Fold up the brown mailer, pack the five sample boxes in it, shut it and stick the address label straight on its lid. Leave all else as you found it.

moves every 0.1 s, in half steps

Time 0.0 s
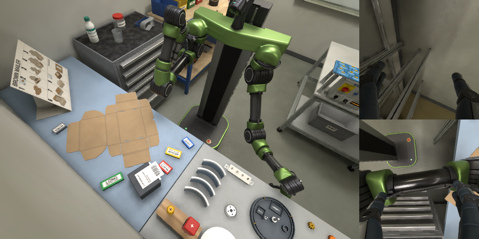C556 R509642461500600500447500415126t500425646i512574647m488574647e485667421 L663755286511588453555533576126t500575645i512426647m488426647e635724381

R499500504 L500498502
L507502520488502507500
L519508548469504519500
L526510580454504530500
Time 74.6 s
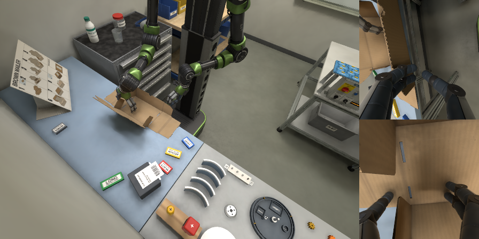C556 R428714420496599491584498446101t500440645i512559646m488557647e464647499 L499709425444574462561568542009t500514645i512487646m488487646e595643479

L508514442500500498500
L506504423500514498500
L494500416500530500500
L477498418500544500500
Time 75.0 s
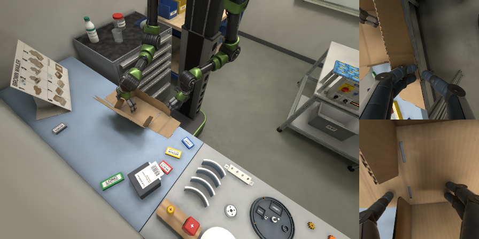C556 R428714420496599491584498446101t500440645i512559646m488557647e464647499 L500710415442574466564567538009t500514645i512487646m488488646e585645483

L460494426500554500500
L447492440499560498500m500498501
L439494454499562498500
L435496472500564498500
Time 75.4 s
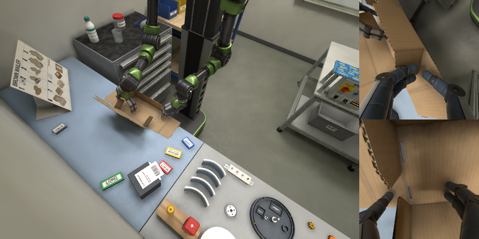C556 R428714420496599491584498446101t500440645i512559646m488557647e464647499 L491709404434574490573567512009t500514645i512489646m488487647e572650475

L435496486500564500500i500497501
L438498499500566500500m500501500
L444500511500566500500i500496501
L449504523500566500500i500496501
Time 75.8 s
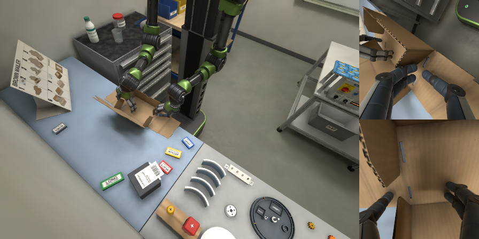C556 R428714420496599491584499446101t500440645i512559646m488557647e464647499 L481709405434574516572567483009t500514645i512488646m488487647e563651464

L455506532500566500500i500497501
L466506539500566500500
L473504541500562500500i500498501
L484504531500544500500m500499500
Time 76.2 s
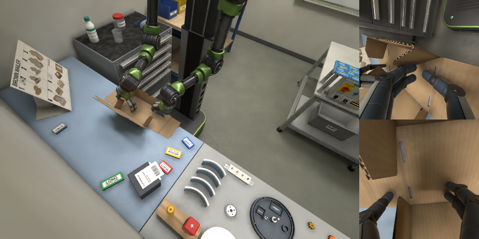C556 R428714420496600491584499446101t500440645i512559646m488557647e464647499 L475710411445574538561567458010t500514645i512486647m488488647e557651458

hold
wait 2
Li500499500
hold
Li500500501
